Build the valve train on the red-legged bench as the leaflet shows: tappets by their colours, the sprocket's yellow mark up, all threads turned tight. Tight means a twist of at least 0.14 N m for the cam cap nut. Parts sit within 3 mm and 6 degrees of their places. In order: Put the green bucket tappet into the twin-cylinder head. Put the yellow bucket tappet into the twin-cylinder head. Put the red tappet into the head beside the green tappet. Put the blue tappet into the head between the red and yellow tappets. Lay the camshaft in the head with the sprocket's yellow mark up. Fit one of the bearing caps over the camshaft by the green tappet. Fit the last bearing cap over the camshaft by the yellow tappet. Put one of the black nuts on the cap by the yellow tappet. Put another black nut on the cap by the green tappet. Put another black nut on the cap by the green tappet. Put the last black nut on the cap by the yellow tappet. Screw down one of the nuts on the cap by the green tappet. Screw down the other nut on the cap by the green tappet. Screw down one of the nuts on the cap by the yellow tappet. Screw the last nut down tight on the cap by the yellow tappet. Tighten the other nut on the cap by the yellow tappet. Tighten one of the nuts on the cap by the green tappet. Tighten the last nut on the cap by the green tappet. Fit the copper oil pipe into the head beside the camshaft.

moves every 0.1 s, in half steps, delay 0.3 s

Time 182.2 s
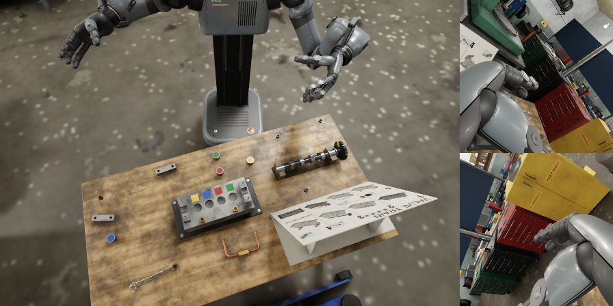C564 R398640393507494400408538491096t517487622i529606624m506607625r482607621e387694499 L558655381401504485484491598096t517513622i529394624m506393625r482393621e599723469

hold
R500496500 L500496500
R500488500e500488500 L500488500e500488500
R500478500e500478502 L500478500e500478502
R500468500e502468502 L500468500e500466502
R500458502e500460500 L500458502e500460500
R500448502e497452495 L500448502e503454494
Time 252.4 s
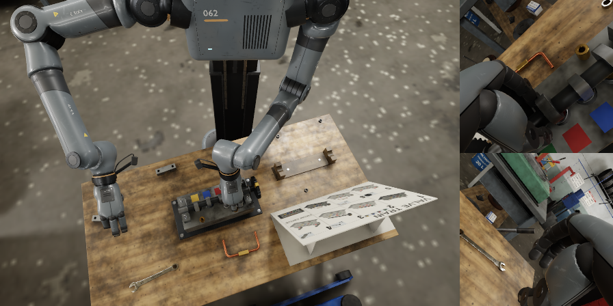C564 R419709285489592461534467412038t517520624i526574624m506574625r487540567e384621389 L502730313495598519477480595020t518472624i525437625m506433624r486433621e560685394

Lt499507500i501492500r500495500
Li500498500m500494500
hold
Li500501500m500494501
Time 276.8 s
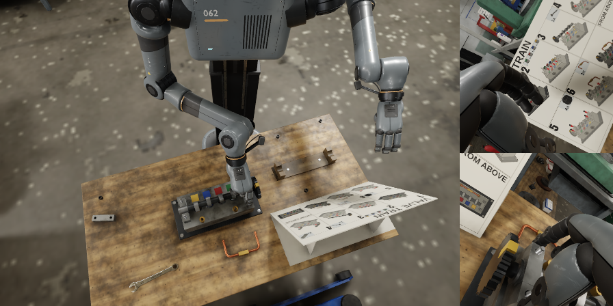C564 R515726316500600501515501401060t516494624i528597626m506545564r486543556e444685401 L624694348524594476520519596046t517484623i526422624m506422625r485422621e605637468

R492452499498502502500m500500501r500500501
R456450494492514501500t501495499i501504499m500499505r500499505
R418464491484526499500t501494498i501506498m500498507
R398478490476536498500t501494498i501506498m500499508r500499505e452492550
R392488489474540495500t500497499i500505499m500500506r500499505
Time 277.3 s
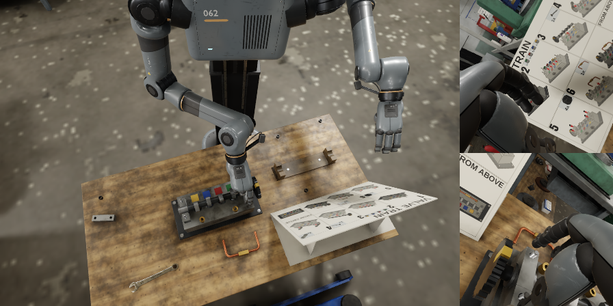C564 R514720316500600500515500401060t516494624i528597626m506545564r486543556e444685400 L624694347524594476520519596046t517484623i526422624m506422625r485422621e605637468

R395496487475542493500m500501504r500499505
R397498485477544494500r500499504
R399500486479544492500t500499500 L502500500
R397504485482544489500i500501500m500500501e489490539
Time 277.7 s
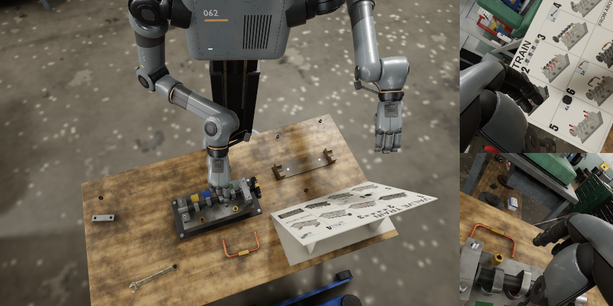C564 R495715314500599485491485402067t517488622i529601625m506543572r487541563e436684410 L624694348524594476520519596046t517484623i526422624m506422625r485422621e605637468

R391506486486546485500e492492531
R389506484488546486500e502496523
R389508482493546484500e510500512
R391508482497548483500e514504501
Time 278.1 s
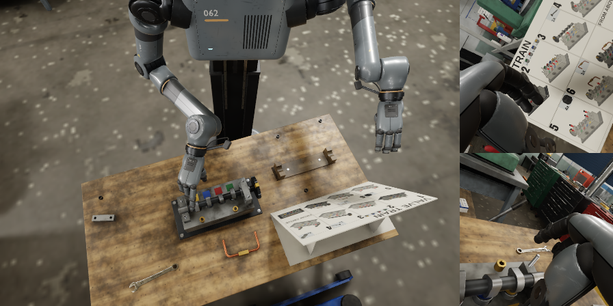C564 R469714310499595468455471415071t517487622i529605624m506544575r487540567e432681423 L624694348524594476520519596046t517484623i526422624m506422625r485422621e605636468

R389510482503548484500e517508487
R390512480507546485500e517510473
R390516480511546484500e516512458
R394518481515546484500e512512445
